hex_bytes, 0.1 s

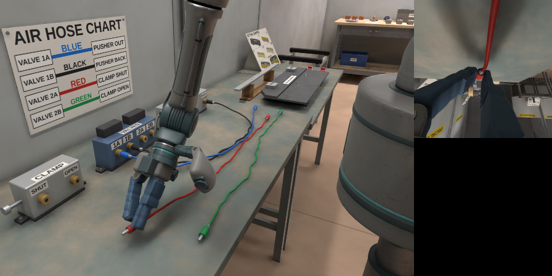R -146 447 510, -34 69 -64, 78 -17 -60, 13. Base. Camera 1346, 0 44 90, 100 0 0

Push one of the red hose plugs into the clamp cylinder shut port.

78B7CC7CD8BC7E2887FFF800800800
